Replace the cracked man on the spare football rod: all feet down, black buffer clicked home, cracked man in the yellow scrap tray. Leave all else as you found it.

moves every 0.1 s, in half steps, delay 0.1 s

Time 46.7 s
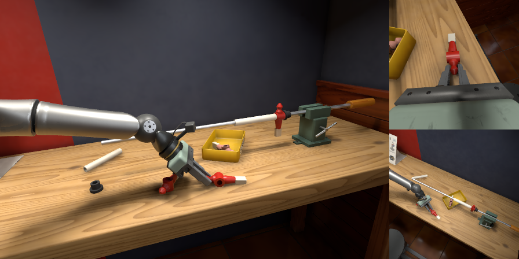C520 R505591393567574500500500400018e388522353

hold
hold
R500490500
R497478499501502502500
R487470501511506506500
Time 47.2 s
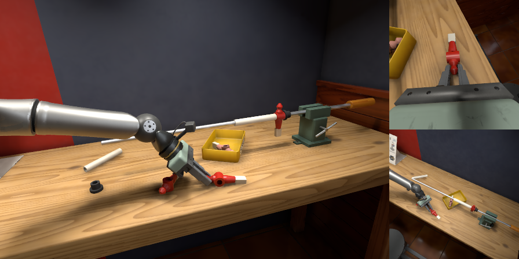C520 R505589393567574500500500400017e388521353

R475466503526510512500
R448456502538516520500
R424444502545522526500
R409442498542524529500
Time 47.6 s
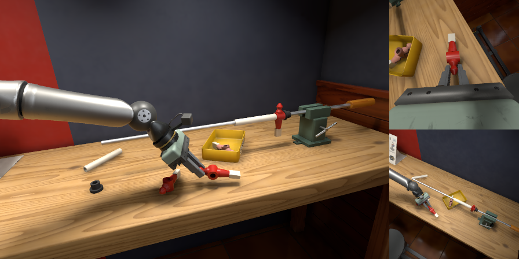C520 R496580393558581511489522403017e384504345

R405446495538522529500
R402452492532520527500
R399456492527518525500
R397462492524516524500
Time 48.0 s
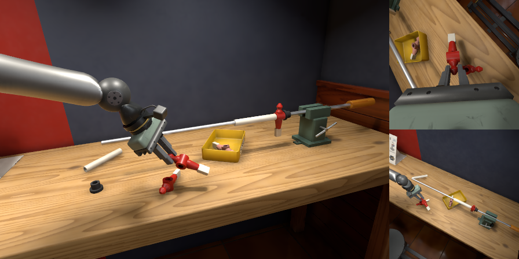C520 R477570392545586525469541414017e377492333

R396466493522516523500
R396468493520516524500
R395470496519514522500
R392474499518514525500e461496425
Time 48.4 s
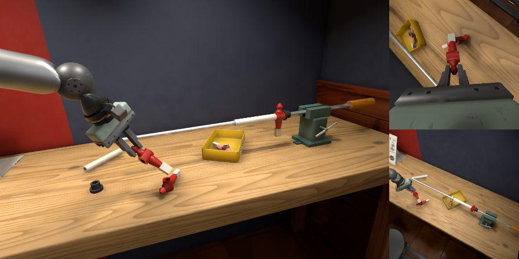C520 R451561390531588537448548429017e365484310

R392480504517516527500
R393484516520520533500
R396486528522522538500
R417492545524524546500
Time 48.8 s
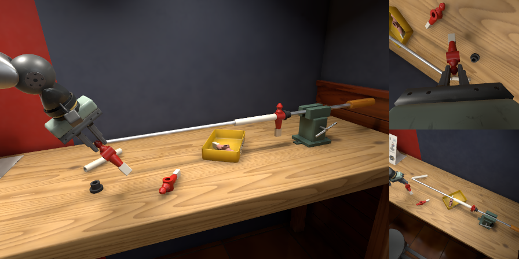C520 R430557391519587545431544442017e360484299

R443496557525528554500
R476498562522528558500e547466544
R497498556517524556500e553470557
R510498540512518545500e547476549
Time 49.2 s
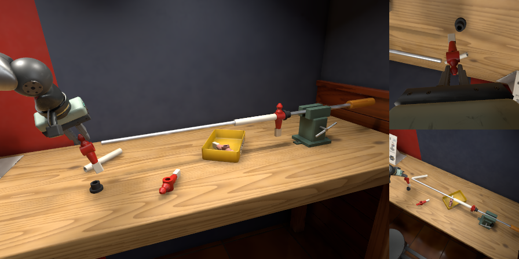C520 R416556404493580559407516467017e368477305

R513496518509512529500
R509498505504506514500
hold
hold
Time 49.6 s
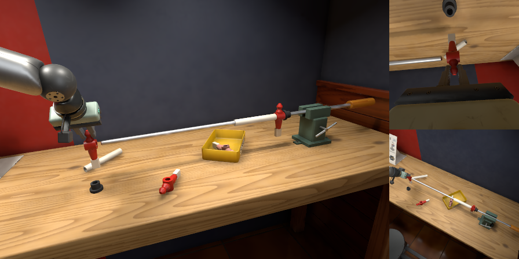C520 R418555408483575564403499475017e373474308

R500500500
hold
R507500501
R514500502503500501500
R520500504
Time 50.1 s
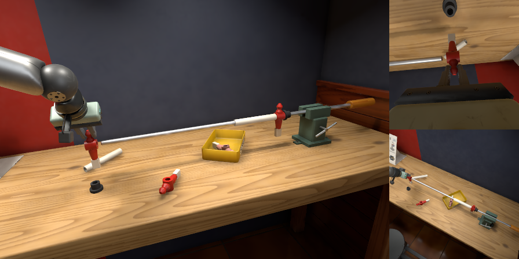C520 R419555408483575564403499475017e374474310

R523500507
R528500509
R537500509e515504528
R560500514e527506545
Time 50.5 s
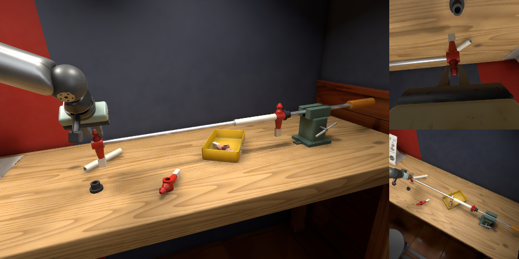C520 R423556410483574565403499475017e376474313

R581500522e543508559
R595500524e555510567
R599500525e561512569
R602500526e566514566
